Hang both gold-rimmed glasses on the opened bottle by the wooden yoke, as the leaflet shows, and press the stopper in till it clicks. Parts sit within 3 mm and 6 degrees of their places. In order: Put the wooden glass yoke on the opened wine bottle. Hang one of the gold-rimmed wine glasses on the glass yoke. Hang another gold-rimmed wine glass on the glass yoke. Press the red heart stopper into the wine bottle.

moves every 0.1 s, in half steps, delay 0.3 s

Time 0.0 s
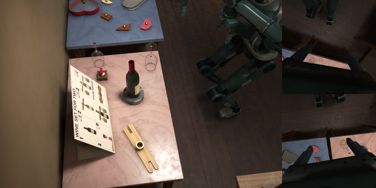C557 R557737550499600500521500402110e596698613 L609740500499600500522500403110e658699444

hold
B502501500
B509504500
B517509500
B526513499
B534517499
B541520499
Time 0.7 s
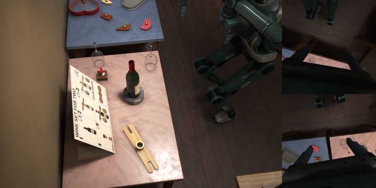C557 R555737549499600499521500402110e595698612 L607740499499600499522500403110e657699443

B546523499
B551525498
B555527498
B559529498
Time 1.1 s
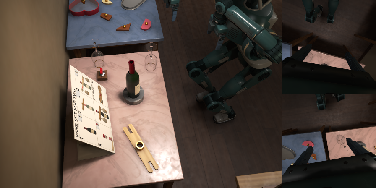C557 R541737538499600499521500402110e583698602 L593740488499600499522500402110e644699433

B560530499
B560530499
B560529498
B558528498
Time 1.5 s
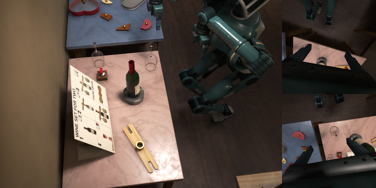C557 R519737521499600499520500402110e562698585 L571740470499600499521500402110e623699416

B554527499
B550525499
B544522499
B538519499
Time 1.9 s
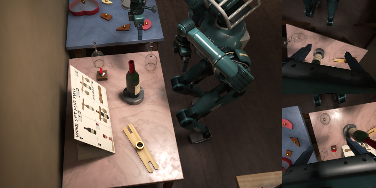C557 R496737503499600500520500402110e539698567 L547740453499600500521500402110e599699398

B531515499
B524511499
B515507499
B507504500
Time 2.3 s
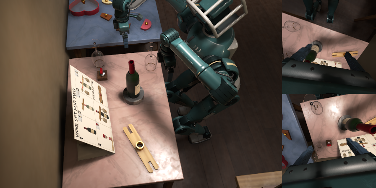C557 R479737491499600500520500402110e521698554 L531740440499600500521500402110e581699384

hold
hold
hold
hold
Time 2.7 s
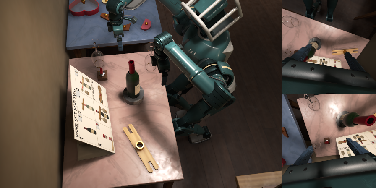C557 R474737487499600500520500402110e515698549 L526740436499600500521500402110e574699379

hold
R489506508500506500478 L495514487500498500460
R476514519500514500500 L488532470500496500460
R463524529500522500500 L479552452500492500460
R452530537500528500500 L474564439500490500465
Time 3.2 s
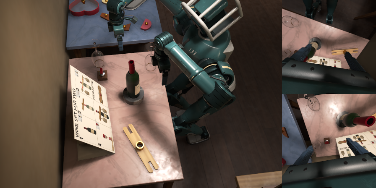C557 R475737487499600500520500402110e515698549 L526740436499600500521500402110e574699379

R446536543500532500500 L473572433500490500500e508544464
R444536543500534500500 L472574431500490500500e510544468
R443536546500536500500 L471574429500488500500e509546470
R440536545500536500500 L470576427500488500500e508544473
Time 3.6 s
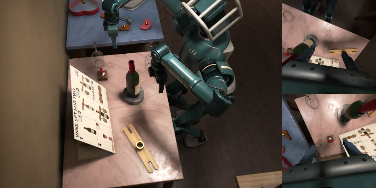C557 R467742493499600500504500400088e513700551 L522751426499600500526500403083e575707372

R442536544500534500500 L471574429500490500500e505546475
R445536545501534502500 L471574429500490500500e500556475
R442536544503534501500 L471574429500488500500
R442534544502534499500 L471574429498488501500e500548482
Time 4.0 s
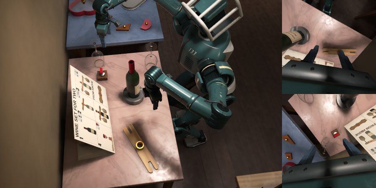C557 R454750503500600499477499403088e509705554 L515768410500600500534500406066e577717366

R446532540500530500500e478538496 L471574429498488501500e497548486
R454530536501528502500 L471574429500488500500
R465522528501522502500 L473570433500490500500
R477512517501512502500 L476562438498492501500
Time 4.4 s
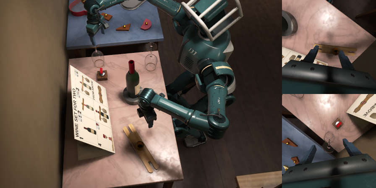C557 R441758513501600500452500412088e504712553 L508784394500600500542500409066e577728361

R490506507 L481546456498494501500e494524497
R499502503500502500500 L488530473500494500500e496518497
R500500500 L493512488e497510499
L498502496e500502500
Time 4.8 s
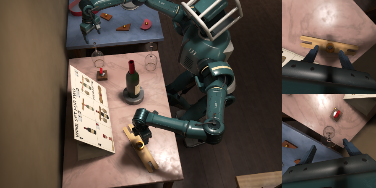C557 R433763520500600500438500421088e501718551 L502800379500600500549500413066e575735359

hold
hold
hold
hold
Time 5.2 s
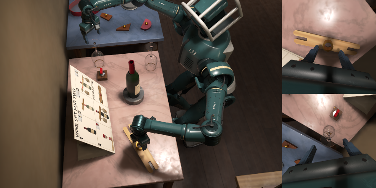C557 R433763520500600500438500422088e501718551 L501804376501600500551500414066e574738359

hold
L501498502
hold
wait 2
L496518500
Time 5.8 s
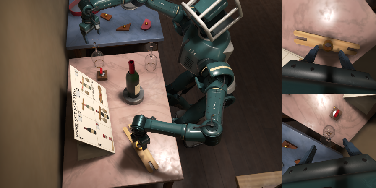C557 R433763520500600500438500422088e501718551 L501804376500600500551500414066e574738359

L492536502
L494550501498500501500
L497554499
L500546500
L500532500
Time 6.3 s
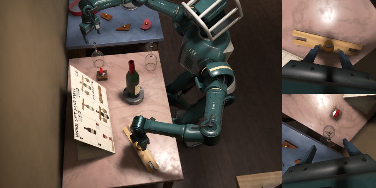C557 R433763520500600500438500422088e501718551 L500807376501600500551500414066e573739359

L500516500
hold
hold
L500498500500500500460
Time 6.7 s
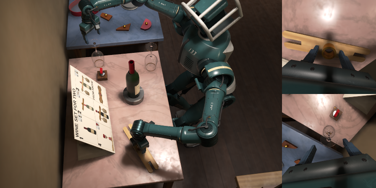C557 R433763520500600500438500422088e501718551 L500817376500600500551500414066e571742359

L500500500500500500460
L500500500500500500460
L500500500500500500460
L500500500500500500460
L500500500500500500460
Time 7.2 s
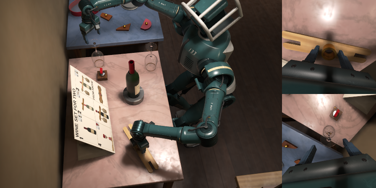C557 R433763520500600500438500422088e501718551 L500818376500600500551500414058e571742359

L500496500500500500490
L500480500500500500490
L497456504500500500490
L491432514500502500500
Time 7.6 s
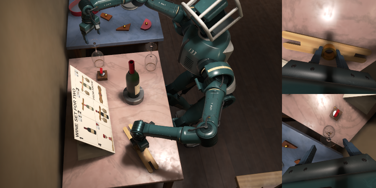C557 R433763520500600500438500422088e501718551 L500818376500600500551500414041e571742359

L486418525500504500500e493466508
L477414542500508500500
L469414553500510500500
L466416559500510500500
